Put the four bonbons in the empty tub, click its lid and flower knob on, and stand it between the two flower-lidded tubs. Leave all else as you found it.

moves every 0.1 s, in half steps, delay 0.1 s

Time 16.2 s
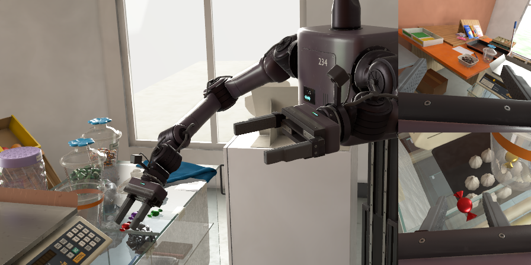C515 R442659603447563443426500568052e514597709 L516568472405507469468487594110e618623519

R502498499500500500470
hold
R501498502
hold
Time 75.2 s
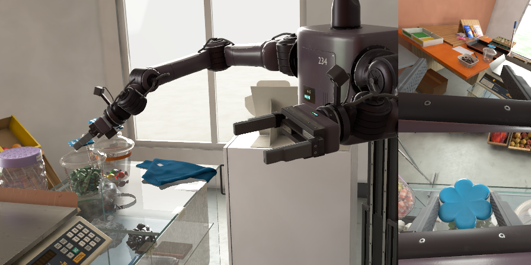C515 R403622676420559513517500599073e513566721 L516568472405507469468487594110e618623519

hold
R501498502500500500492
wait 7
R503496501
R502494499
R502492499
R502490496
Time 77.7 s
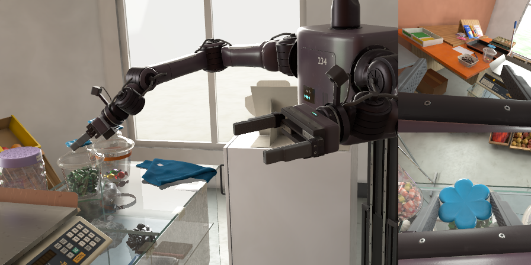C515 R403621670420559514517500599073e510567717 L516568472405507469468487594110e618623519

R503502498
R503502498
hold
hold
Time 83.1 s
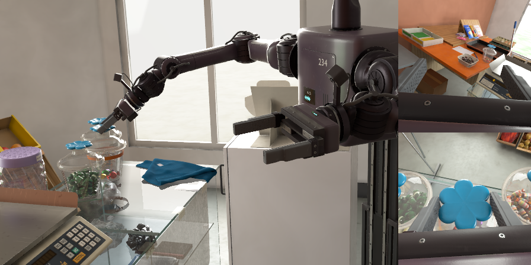C515 R413619705421561499499499600073e536564737 L516568472405507469468487594110e618623519

R462498502
R469500502
R477502500
R488502500
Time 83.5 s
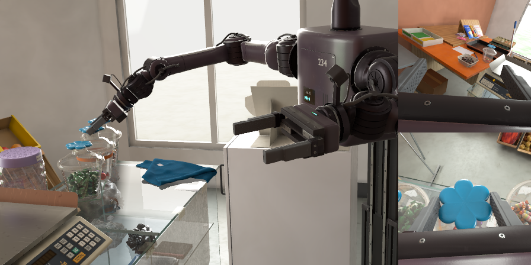C515 R405619705421561499499499600073e530565734 L516568472405507469468487594110e618623519

R500502500
hold
hold
hold
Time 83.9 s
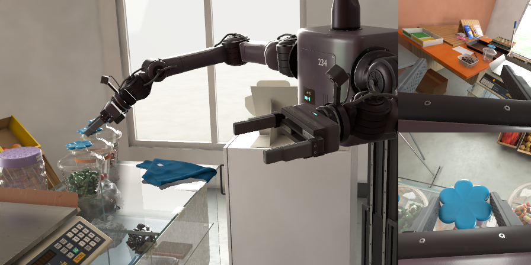C515 R405620705421561499499499600073e530565734 L516568472405507469468487594110e618623519

hold
R502500499500500500523
hold
hold
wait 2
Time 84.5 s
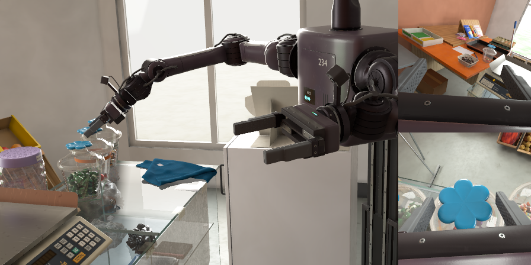C515 R404620705421561499499499600096e529565733 L516568472405507469468487594110e618623519

hold
R507490500
R514478501
R531462500
R554452500
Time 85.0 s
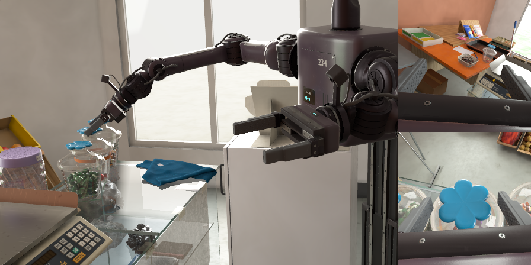C515 R406617705421561499499499600096e533564735 L516568472405507469468487594110e618623519

R575448501
R590452502
R596458500
R596460500e575508520
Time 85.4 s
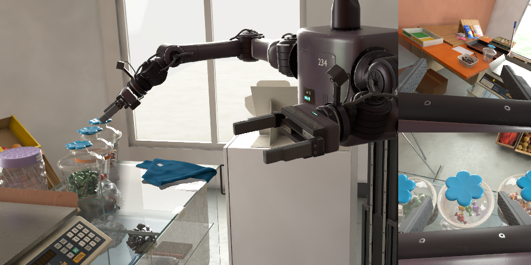C515 R423607706421561499499499600096e548563741 L516568472405507469468487594110e618623519

R582466500e564512513
R560476499e544510506
R535486500
R514496501
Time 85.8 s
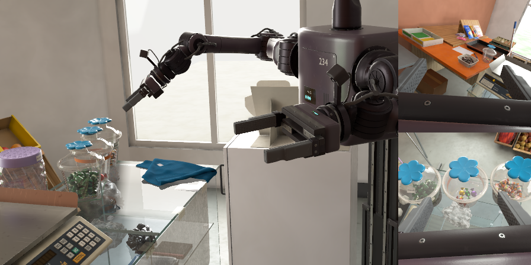C515 R439600706421561499499499600096e559565743 L516568472405507469468487594110e618623519

hold
hold
hold
hold
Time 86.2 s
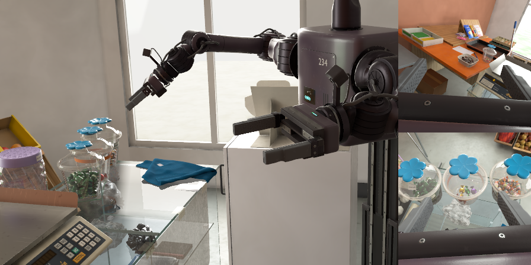C515 R439600706421561499499499600096e560565743 L516568472405507469468487594110e618623519

hold
hold
hold
hold
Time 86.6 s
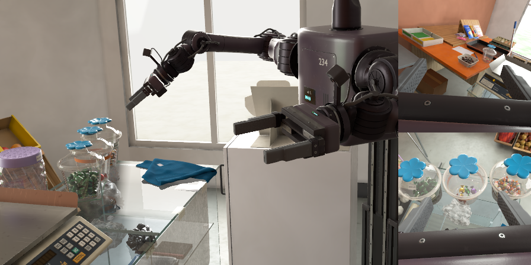C515 R439600706421561499499499600096e560565743 L516568472405507469468487594110e618623519

hold
hold
hold
hold
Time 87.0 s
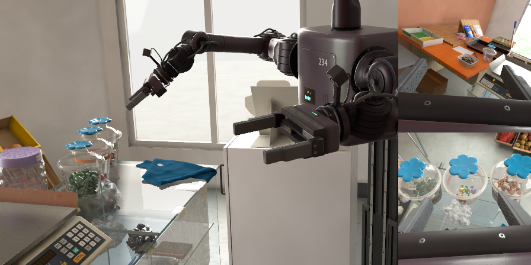C515 R439600706421561499499499600096e560565743 L516568472405507469468487594110e618623519

done
